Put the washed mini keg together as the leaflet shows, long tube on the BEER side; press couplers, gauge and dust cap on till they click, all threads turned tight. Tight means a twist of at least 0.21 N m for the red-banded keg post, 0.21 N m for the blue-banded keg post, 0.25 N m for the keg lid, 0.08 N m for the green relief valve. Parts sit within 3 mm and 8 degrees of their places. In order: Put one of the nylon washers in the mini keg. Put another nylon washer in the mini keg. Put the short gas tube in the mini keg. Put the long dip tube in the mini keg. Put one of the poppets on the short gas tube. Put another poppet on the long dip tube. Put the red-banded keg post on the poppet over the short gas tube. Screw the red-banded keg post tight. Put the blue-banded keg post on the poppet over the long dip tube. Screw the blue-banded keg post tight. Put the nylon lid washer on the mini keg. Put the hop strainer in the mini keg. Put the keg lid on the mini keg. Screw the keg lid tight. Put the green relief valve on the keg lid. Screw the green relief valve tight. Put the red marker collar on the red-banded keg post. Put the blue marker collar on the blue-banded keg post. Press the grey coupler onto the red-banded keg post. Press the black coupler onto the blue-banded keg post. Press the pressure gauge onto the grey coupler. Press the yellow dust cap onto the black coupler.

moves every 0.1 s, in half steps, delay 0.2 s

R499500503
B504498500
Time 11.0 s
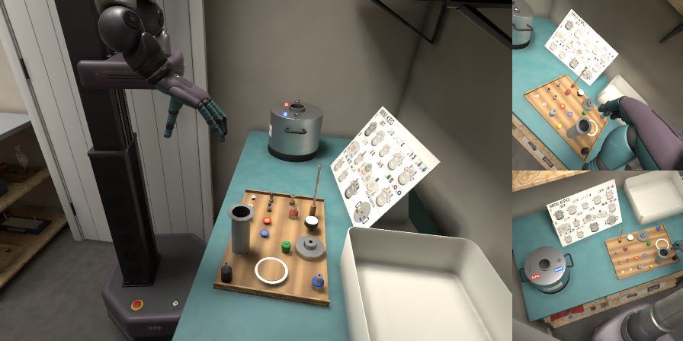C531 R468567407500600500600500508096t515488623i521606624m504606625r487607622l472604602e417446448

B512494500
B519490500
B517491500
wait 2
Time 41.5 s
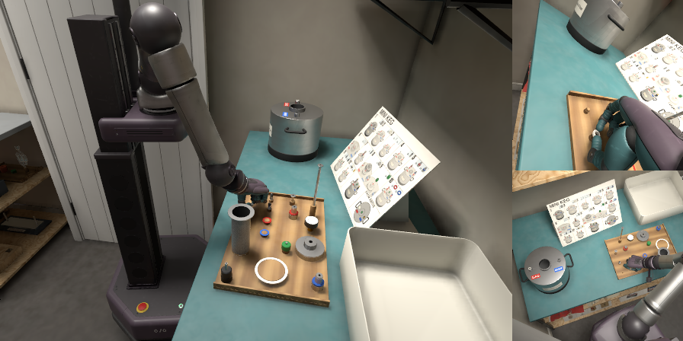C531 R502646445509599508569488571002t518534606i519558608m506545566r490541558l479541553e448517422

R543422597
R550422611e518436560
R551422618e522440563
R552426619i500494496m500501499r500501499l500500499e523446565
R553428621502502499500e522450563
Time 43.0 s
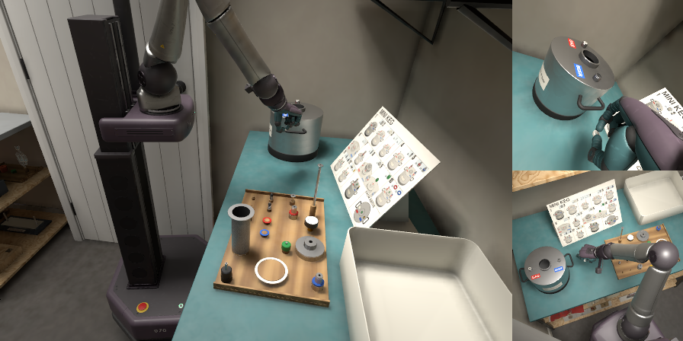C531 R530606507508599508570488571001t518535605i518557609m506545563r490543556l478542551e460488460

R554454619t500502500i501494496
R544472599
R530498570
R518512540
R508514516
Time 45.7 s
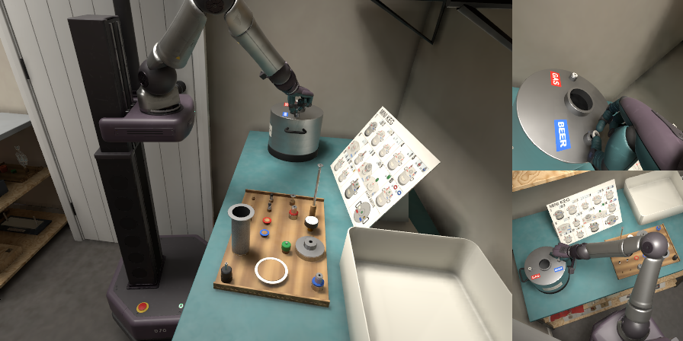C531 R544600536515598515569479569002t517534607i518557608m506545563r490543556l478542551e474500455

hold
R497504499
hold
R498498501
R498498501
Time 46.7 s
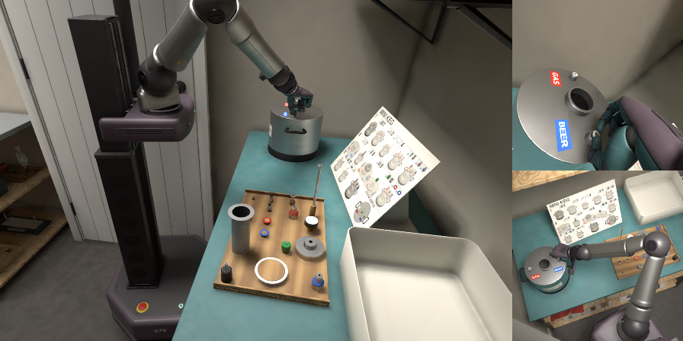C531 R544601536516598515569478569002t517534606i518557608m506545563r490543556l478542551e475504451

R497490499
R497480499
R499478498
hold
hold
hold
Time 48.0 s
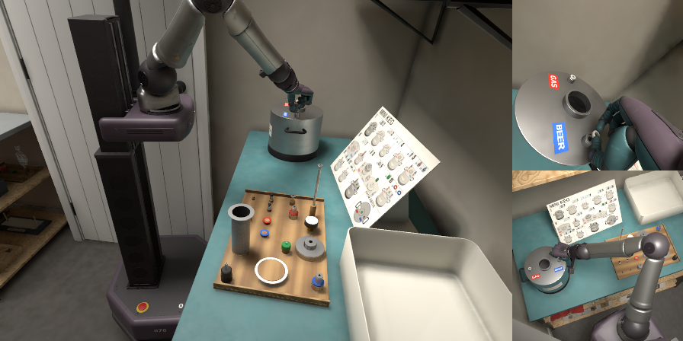C531 R544598536516598515569478569002t517534607i518557608m506545563r490543556l478542551e473500455

R497508499
R497506499
R497506499
hold
R498504501
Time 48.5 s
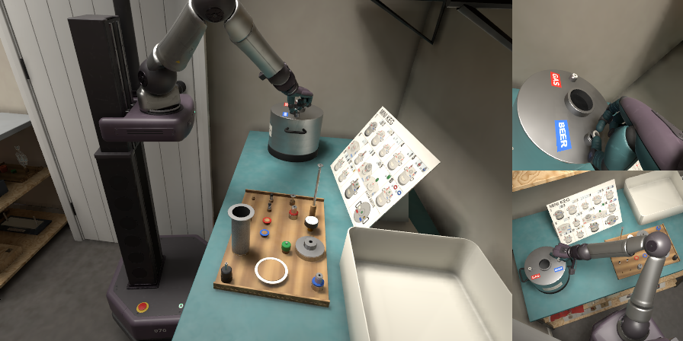C531 R544600536516597516568477569002t517534607i518557608m506545563r490543556l478542551e475504451

hold
hold
hold
Rt500503499i501496497
Rt500501500i500498499
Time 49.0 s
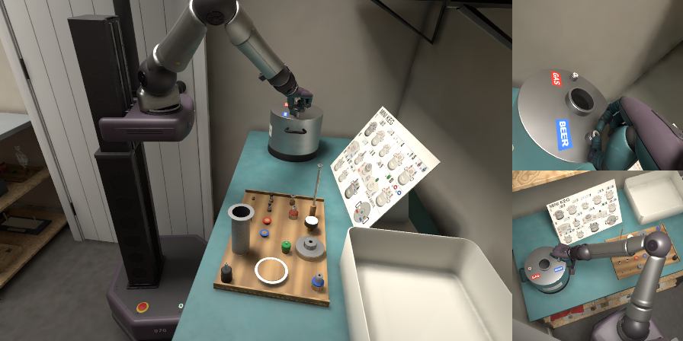C531 R544601536516597516568477569002t517534606i518557608m506545563r490543556l478542551e475505450

Rt500499500i500501500
Rt500496501i499503500
Rt500494501i499505500
Rt500493502i499506500m500499505r500498504l501498504
R497500499t500494501m500498507r500499504l500499503
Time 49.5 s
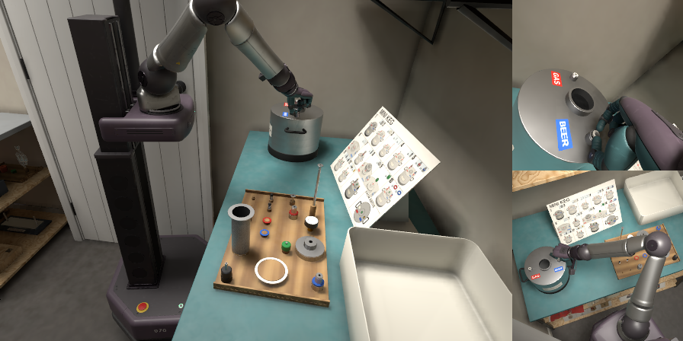C531 R544601536516597516568477569004t517533606i518558608m506545563r490543556l478542551e475505450

Rm500498507r500498507l501498506
Rt501500500m500500506l500500503
Rt500503500m500500505r500500504l500500503
Rm500500502r500500502l500500502
Rm500500502r500500502
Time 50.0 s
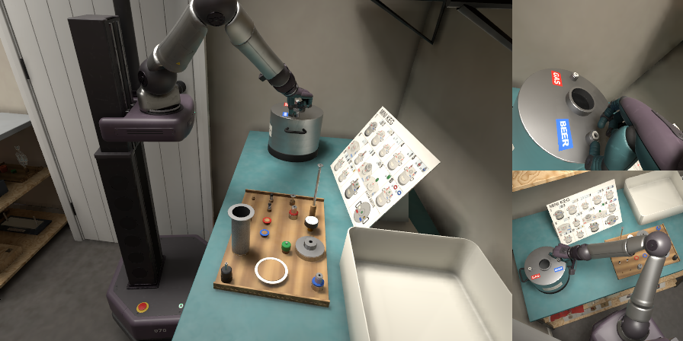C531 R544601536516597516568477569012t517526607i518564608m506543571r490540563l478540556e475505450

hold
Rr500500501l501500501
Rr500500501
R497492490500502500500t500497499i500503499
R495482476498504501500
R492482448496508502500i500503500
R488494417497512504500t500499500
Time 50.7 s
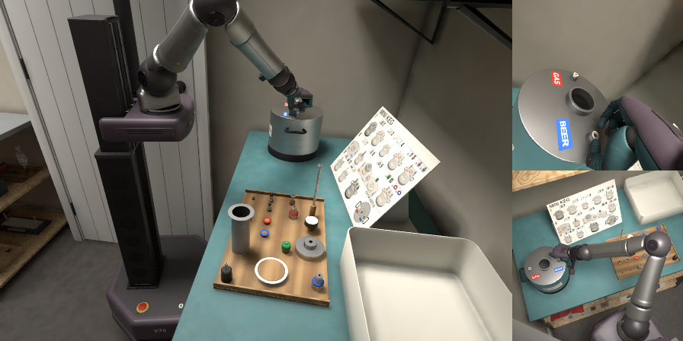C531 R544601536516597516568477569010t517529607i517565608m506543574r490540566l479540559e475505450

R486514389495514504500
R486530371496516506500
R485542369496516506500
R485546369496516506500
R483550370495516507500e471510463
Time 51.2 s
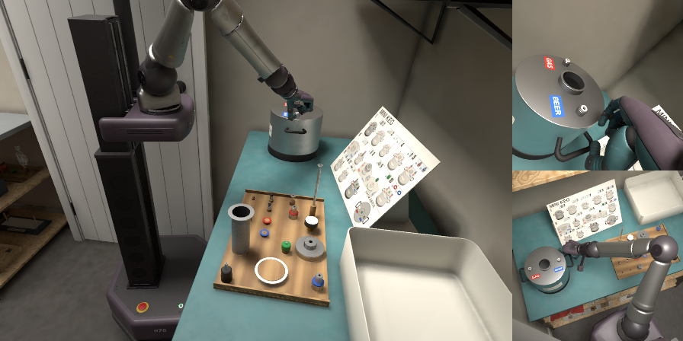C531 R542601520515598512574480564014t517527606i517568608m506543574r490540566l479540559e466497450

R484552372495516507500e476510469
R482554373495518507500e480512472
R485554374496518506500e483516470
R485556374496518506500e486520471
R486558376496516506500e490524471
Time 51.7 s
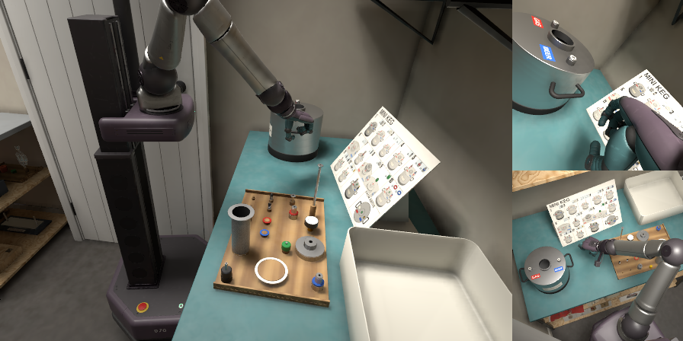C531 R539611494512599508581486556014t517527606i517568608m506543574r490540566l479540559e460500442

R484562376495516507500e495528471
R485564378495516507500e498532470
R486566384496516506500e502536468
R487568391496516506500e505542464
R487566410497514504500e505546464
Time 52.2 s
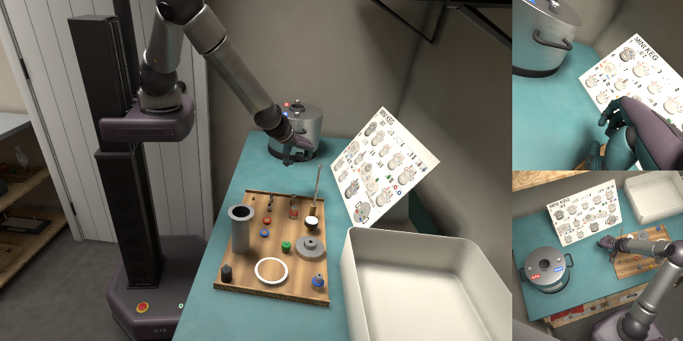C531 R537623469508600504588491547014t517527606i517568608m506543574r490540566l479540559e458504436

R491560440497510504500e502548463
R493546468
hold
hold
hold
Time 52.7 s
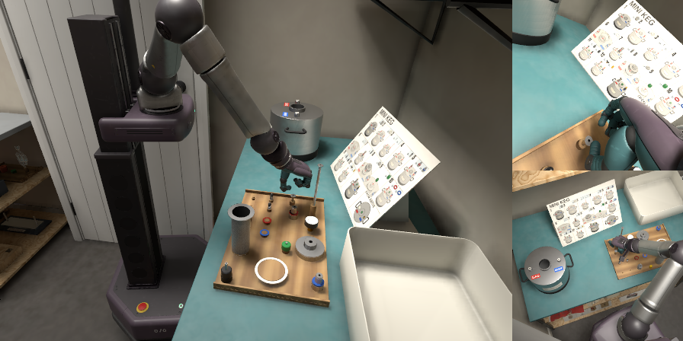C531 R535636453505600502592495539014t517527606i517568608m506543574r490540566l479540559e459513429

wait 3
R499498503
hold
hold
R499512503
R499524503
R496532502
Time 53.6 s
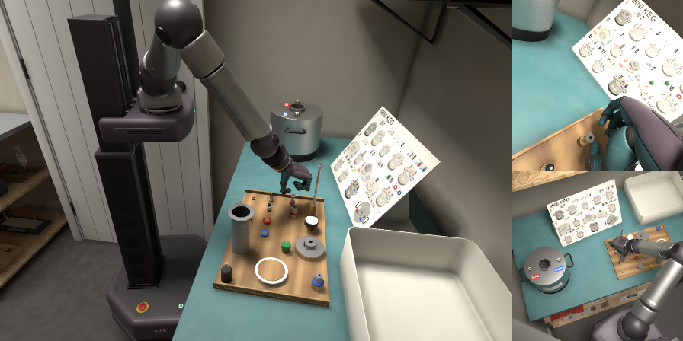C531 R535637452505600502592495539014t517527606i517568608m506543574r490540566l479540559e459515428

R496528502
R498518501
R498508501
hold
Rt500505500i500495500
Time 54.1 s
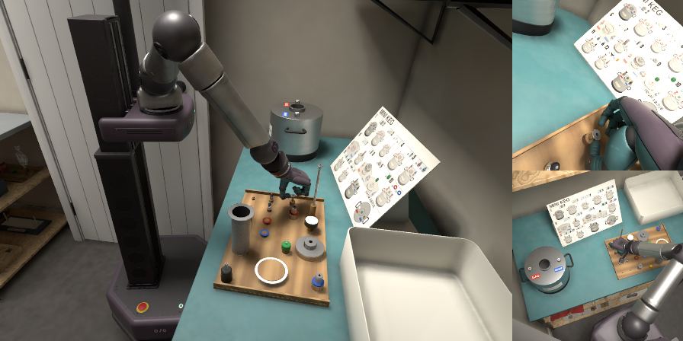C531 R535642452505600502592495539014t517527606i517568608m506543574r490540566l479540559e458521424

hold
Ri500495500
Ri501495500
Ri501495500
Rt501501500i501495500
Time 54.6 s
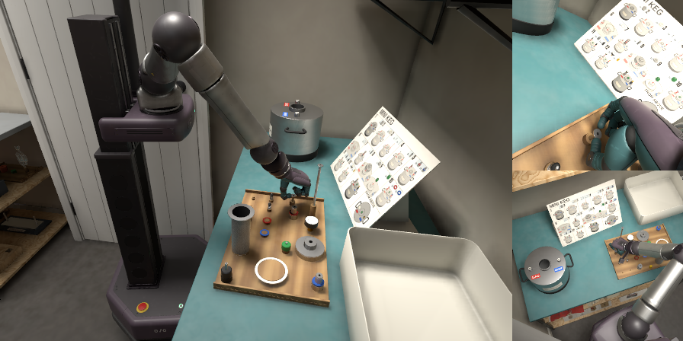C531 R535642452505600502592495539007t517531606i518563608m506543574r490540566l479540559e458521424

Rt501499500i500499499
Rt500502499i500498498m500500499r500500499
Rt500504497i500496497m500500497r500500497l500500497
Rt500505498i501495498
Rt500502499i500496499m500500497r500500497
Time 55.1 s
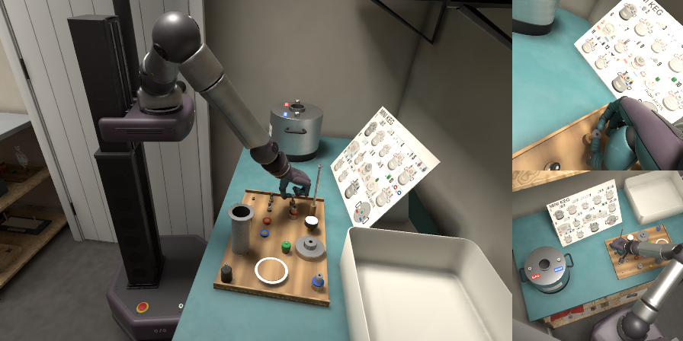C531 R535642452505600502592495539005t518532606i518559607m506543574r490540566l479540559e458521424

Ri501496499m500500497r500500497l501501498
Rm500500497l501501498
Rm500500497r500501498l500501498
hold
hold
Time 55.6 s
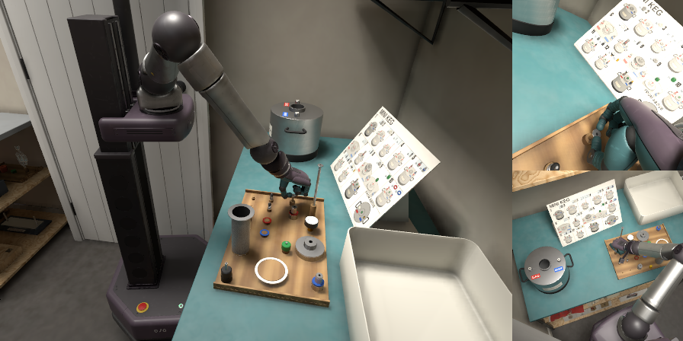C531 R535642452505600502592495539003t518533605i519559608m506544568r490541561l479541554e458521424

R498488501
R498474501
R499450503
R498432510500498500500
R501408524500496500500
R502392546500494500500e509390600
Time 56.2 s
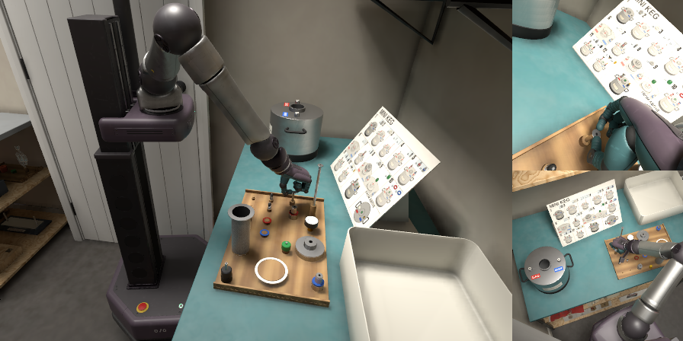C531 R535638452505600502592495539003t518533606i519559608m506544567r490541560l478541554e458517426

R505386569500494500500
R508390590500494500500
R509402605500492500500
R511412613500492500500
R511422622500492500500
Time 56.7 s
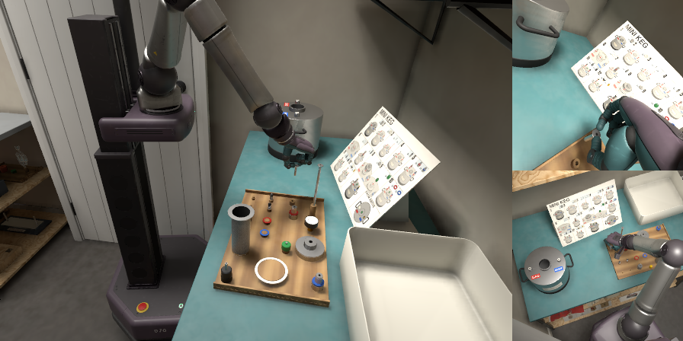C531 R536617463505600502591495542003t518533606i519559608m506544567r490541560l478541554e459498444

R511428626500492500500
R511434631500492500500
R513438632500492500500
R512444634500492500500
R513448636500492500500
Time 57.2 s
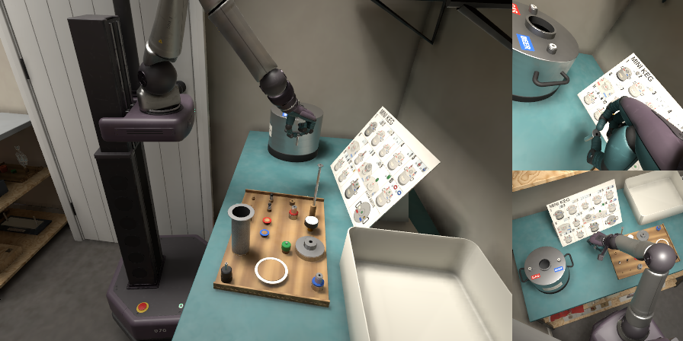C531 R539603488505600502588495547003t518533606i519559608m506544567r490541560l478541554e458485463

R513452636500492500500
R514454638502492499500
R514456638502492499500
R512460639502492499500
R513464641500492500500
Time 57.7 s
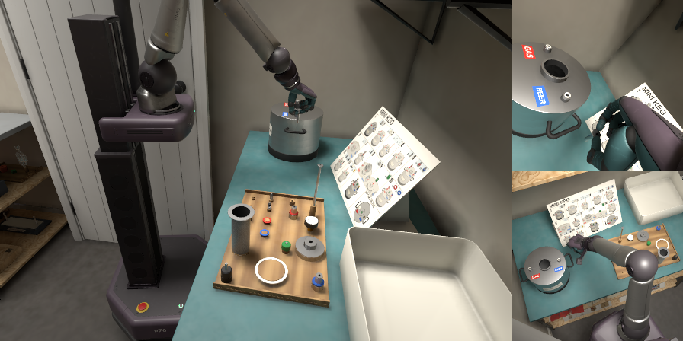C531 R542593515504600502585495552003t518533606i519559608m506544567r490541560l478541554e458480482

R513466641500492500500
R514468642
R511472641500494500500
R512476643501492497500
R513482641501492497500
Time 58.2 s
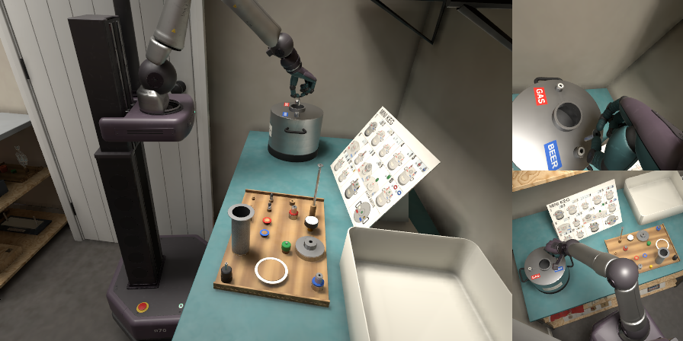C531 R545586543504600503583495556003t518533606i519559608m506544567r490541560l478541554e458479499

R513488636501492497500
R512498624500494500500e512528588
R508512594500494500500e514528569
R504524558e518524547
R500522527
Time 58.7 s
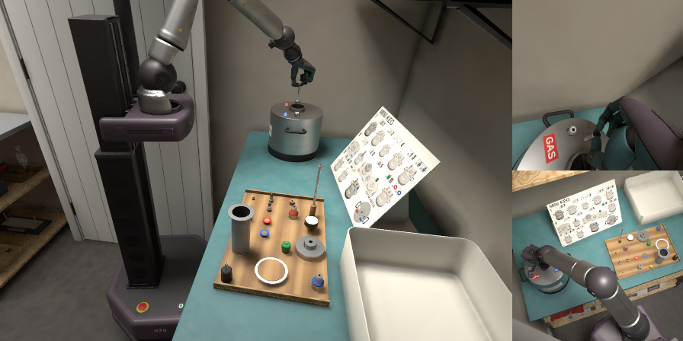C531 R548584570504600503580495560003t518533606i519559608m506544567r490541560l478541554e460483516

hold
hold
hold
R499500498
hold
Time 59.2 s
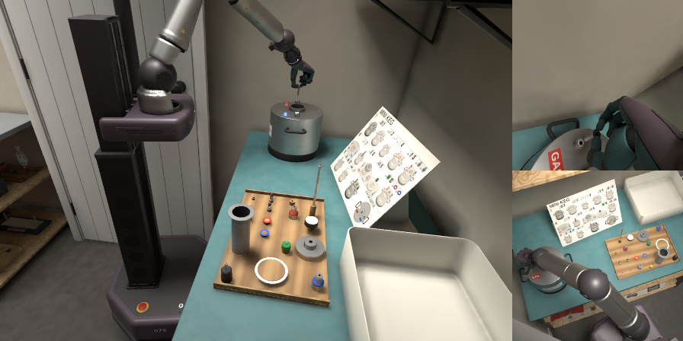C531 R548587575504600503579495561003t518533606i519559608m506544567r490541560l478541554e462486522

hold
R497504495499500498500
R497506495
R497510495
R498510496
R498512496
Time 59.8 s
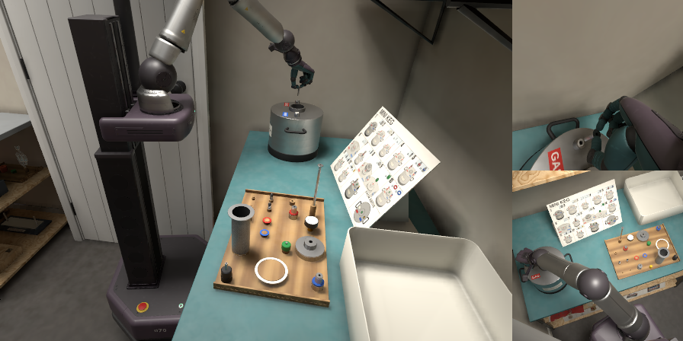C531 R548588575505600503579495561003t518533606i519559608m506544567r490541560l478541554e462486522

R498512496
R498510496
R498510496
R499510498
R497510499
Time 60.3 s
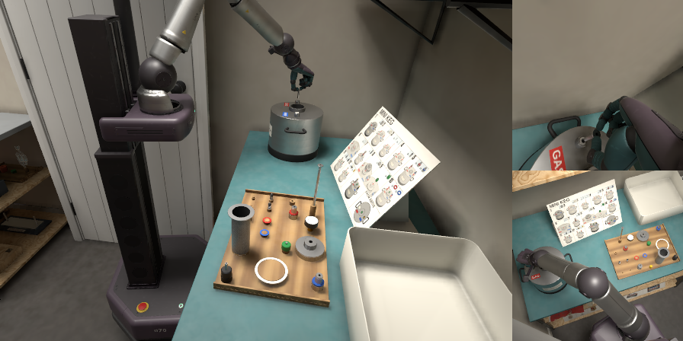C531 R548591575505600502579495561003t518533606i519559608m506544567r490541560l478541554e464487522

R497508499
R497506499
R498506496
R498506496
R498506496
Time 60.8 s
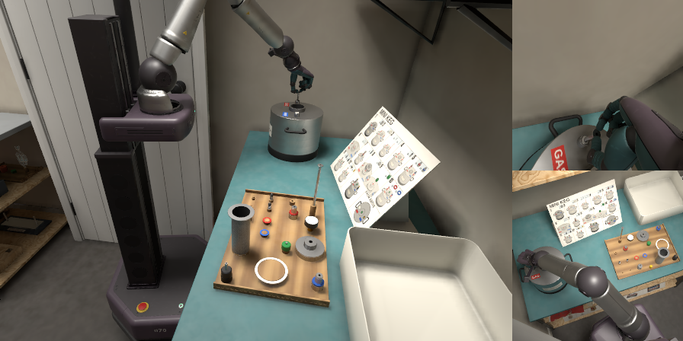C531 R548593575505600502579495561003t518533606i519559608m506544567r490541560l478541554e465487522

R499504498
R499502498
hold
hold
hold
